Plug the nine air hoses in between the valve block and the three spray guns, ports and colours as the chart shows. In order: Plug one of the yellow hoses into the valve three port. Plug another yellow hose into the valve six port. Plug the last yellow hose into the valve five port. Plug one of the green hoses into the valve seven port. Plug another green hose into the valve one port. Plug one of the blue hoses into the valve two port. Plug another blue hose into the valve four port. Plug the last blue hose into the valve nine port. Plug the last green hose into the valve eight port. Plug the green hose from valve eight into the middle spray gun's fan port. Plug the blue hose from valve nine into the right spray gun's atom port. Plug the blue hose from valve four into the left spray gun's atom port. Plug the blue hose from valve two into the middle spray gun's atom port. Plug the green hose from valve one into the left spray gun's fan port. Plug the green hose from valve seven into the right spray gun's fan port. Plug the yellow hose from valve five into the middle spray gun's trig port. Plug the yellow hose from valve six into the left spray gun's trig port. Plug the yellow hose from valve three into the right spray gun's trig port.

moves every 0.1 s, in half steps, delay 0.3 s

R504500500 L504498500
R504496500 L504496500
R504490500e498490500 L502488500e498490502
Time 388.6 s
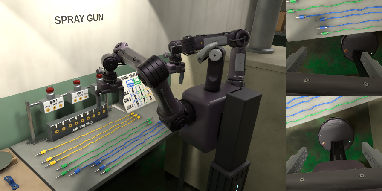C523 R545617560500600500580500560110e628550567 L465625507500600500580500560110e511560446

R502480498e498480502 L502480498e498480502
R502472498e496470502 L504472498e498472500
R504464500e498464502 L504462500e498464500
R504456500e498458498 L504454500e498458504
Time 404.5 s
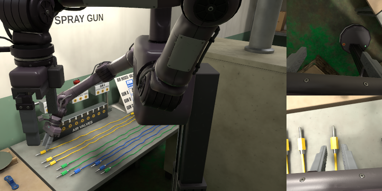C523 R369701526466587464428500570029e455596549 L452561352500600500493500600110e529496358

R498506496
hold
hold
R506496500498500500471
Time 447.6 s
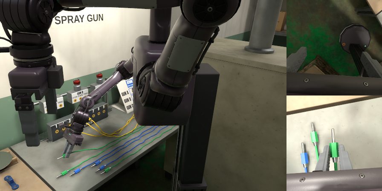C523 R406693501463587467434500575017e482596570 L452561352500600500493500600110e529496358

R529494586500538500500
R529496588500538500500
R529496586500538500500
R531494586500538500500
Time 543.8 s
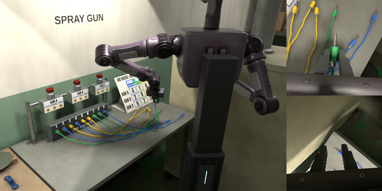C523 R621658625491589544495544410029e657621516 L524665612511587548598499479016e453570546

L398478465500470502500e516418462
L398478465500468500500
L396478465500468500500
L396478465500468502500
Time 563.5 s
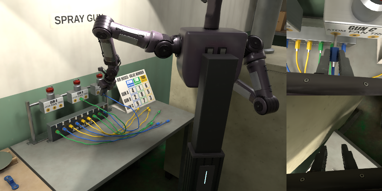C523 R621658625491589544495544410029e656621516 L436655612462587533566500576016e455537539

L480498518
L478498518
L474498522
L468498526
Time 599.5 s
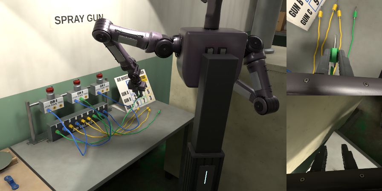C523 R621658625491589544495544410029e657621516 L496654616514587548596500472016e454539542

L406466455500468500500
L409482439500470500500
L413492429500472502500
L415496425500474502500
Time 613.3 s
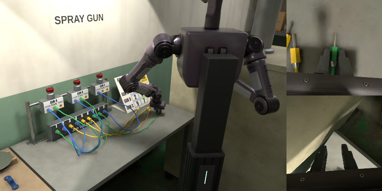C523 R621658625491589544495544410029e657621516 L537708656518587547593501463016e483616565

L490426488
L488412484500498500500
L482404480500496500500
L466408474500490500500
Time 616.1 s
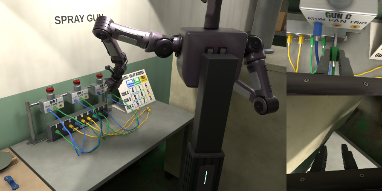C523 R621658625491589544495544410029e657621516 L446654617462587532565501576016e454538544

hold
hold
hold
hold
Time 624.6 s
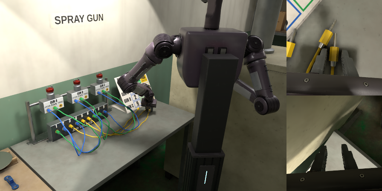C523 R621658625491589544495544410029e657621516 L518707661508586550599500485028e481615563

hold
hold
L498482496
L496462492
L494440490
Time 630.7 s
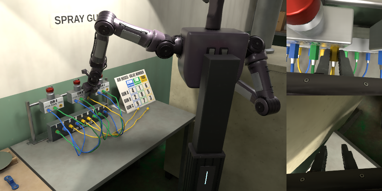C523 R622658624490589545495544410029e657621516 L415655598464588531565500576016e457532537

L500496502
L506496498
L506496496
hold
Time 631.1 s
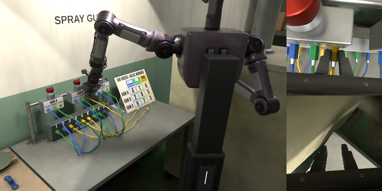C523 R621658624491589544495544410029e657621516 L415655598464588531565500576016e457532537

hold
L506496496502500502512
hold
hold
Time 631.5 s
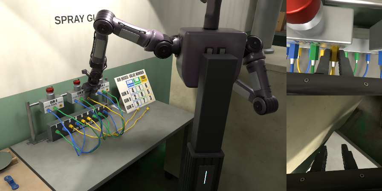C523 R620658625491589544495544410029e656621516 L415655598463587532565500576016e457531536

hold
hold
hold
L504496498500500500500
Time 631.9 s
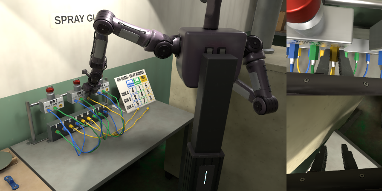C523 R620658625491589544495544410029e656621515 L415655598463587533565500576016e457531536

L510488492
L522474482
L538456468
L552444462500502500500e538434486
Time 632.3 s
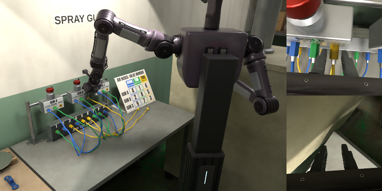C523 R621658624491589544495544410029e656621516 L416654597462587533565500576028e458530536

L570442473500506500500e542434486
L588448493500512500500e540446486
L594468525500520500500e524470494
L592488551500526500500
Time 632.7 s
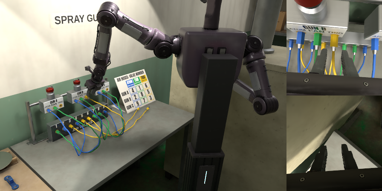C523 R621658625491589544495544410029e656621516 L423646592463587533566500575028e463520533

L593498565500528500500
L593498567500528500500
L595498565500528500500
L597498565500528500500
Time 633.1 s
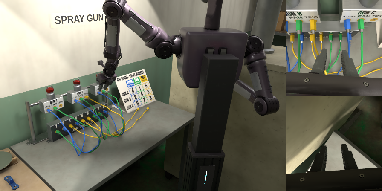C523 R621658624491589544495544410029e656621516 L443639596467587538576500566028e469513532

L595502567500530500500e466548530
L591510569500532500500
L587520571500532500500
L583528571500532498500
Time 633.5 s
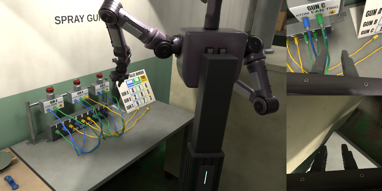C523 R621658625491589544495544410029e657621516 L463639611476587544588500548028e463519535

L575538571500534498500
L567546569502534500500
L561556567502536500500
L557564567500536500500
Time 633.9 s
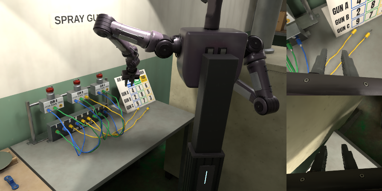C523 R621658625491589544495544410029e657621516 L482643627488587548597500525028e454539543

L557566571500536500500
L557568569502536500500
L555572566502536500500
L551576560500532500500
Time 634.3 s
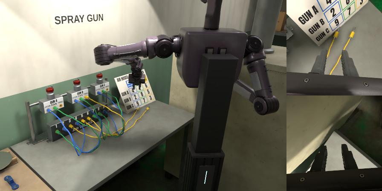C523 R621658625491589544495544410029e657621516 L495656642501587550600500498028e454577546

L542584548500526500500
L534594532502520500500
L522592516502510502500
L514580502502504502500e528526516
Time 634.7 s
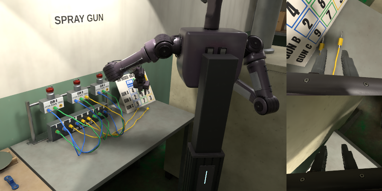C523 R621658625491589544495544410029e657621516 L505670656513587548597499475028e464599557

L508560496
L502540498
L500520496
hold
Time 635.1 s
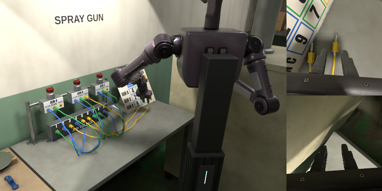C523 R621658625491589544495544410029e657621516 L511690663519587546593500463028e473608563

L502498498
hold
L502500500
L504508504
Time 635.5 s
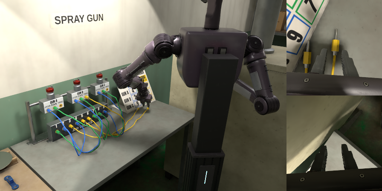C523 R621658625491589544495544410029e657621516 L512698662518587546593500463028e475609563

L508518508
L510528514
L512534518500498500500
L510530514
L506520510
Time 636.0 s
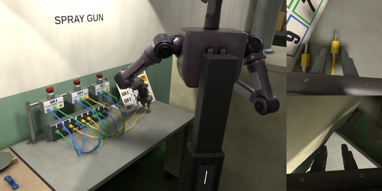C523 R621658625491589544495544410029e657621516 L513701664519587546593500463028e477611565

L504510506
hold
hold
L500498496500500500472
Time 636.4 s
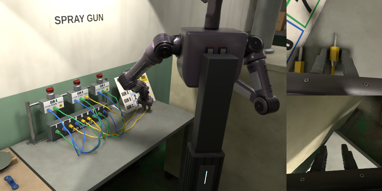C523 R621658625491589544495544410029e657621516 L515707667518587546593500464028e482614569

hold
hold
hold
hold
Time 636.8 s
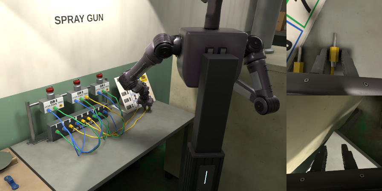C523 R621658625491589544495544410029e657621516 L515707667518587546593500464028e482614569

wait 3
L498482496
L496462494
L494440490
L492424486
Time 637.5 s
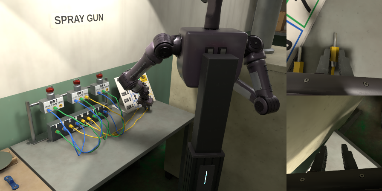C523 R621658625491589544495544410029e657621516 L515707667518587546593500464016e482614569

L488408484
L484400478500498500500
L478400468500492500500e452452472
L472406458500488500500
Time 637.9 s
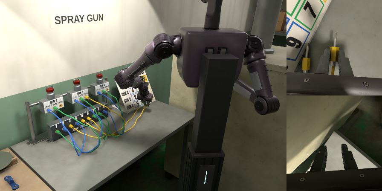C523 R621658625491589544495544410029e657621516 L514698666518587546593500464016e476610565

L462416446500484500500
L455422438500478498500
L453426432500474498500
L451430430498474500500
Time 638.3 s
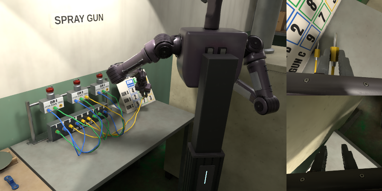C523 R621658625491589544495544410029e657621516 L508674659515587548595500469016e465600558

L451434432498474500500
L455438436500476500500
L455442434500476500500e494318492
L449446430500476500500e518322490
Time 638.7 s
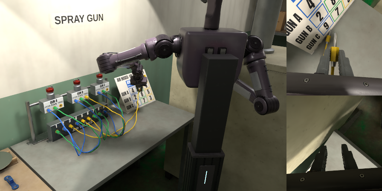C523 R621658625491589544495544410029e657621516 L497658645507587550599500486016e455580547

L437452427500476500500
L431462423500476500500
L427470423500476500500
L423480423500476500500
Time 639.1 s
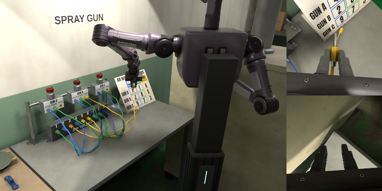C523 R621658625491589544495544410029e657621516 L486646631498587550600500505016e453542544

L419490425500478500500
L419496427500480500500
L419498427500480502500
L419498427500478502500e522476488
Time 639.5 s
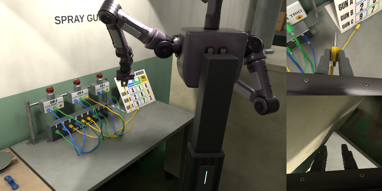C523 R621658625491589544495544410029e657621516 L470639614489587549597499524016e464518536

L421498425498478500500
L419498425498480500500
L419498427500480502500
L421498425500480502500
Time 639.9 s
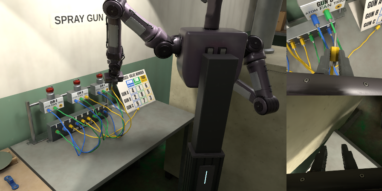C523 R621658625491589544495544410029e656621516 L452639598481586547592499539016e470511532

L421498425500478500500
L419498425500478500500e496506494
L421500425500480502500e492510496
L421498425500480502500e492514494
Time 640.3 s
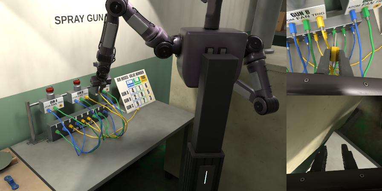C523 R621658625491589544495544410029e656621516 L434639582474587542585500553016e472509529

L421500427500480500500
L421502429500480500500
L429518445500482502500
L440538467498486502500
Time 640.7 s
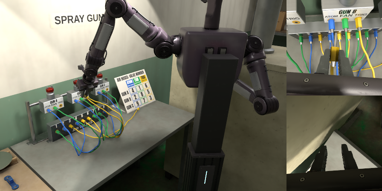C523 R621658625491589544495544410029e656621516 L415639566467586538575500566016e471511527

L456550490498492500500
L470554506
L482546512
L490534510
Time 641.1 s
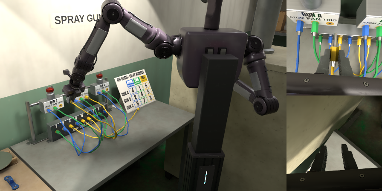C523 R621658624491589544495544410029e656621516 L401642555463586534567500574016e466519526

L496518504
hold
hold
hold
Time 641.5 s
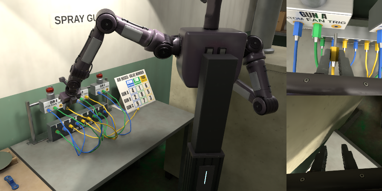C523 R621658625491589544495544410029e656621516 L394654557463587533565500576016e460529528

hold
hold
L502498498
L500498500
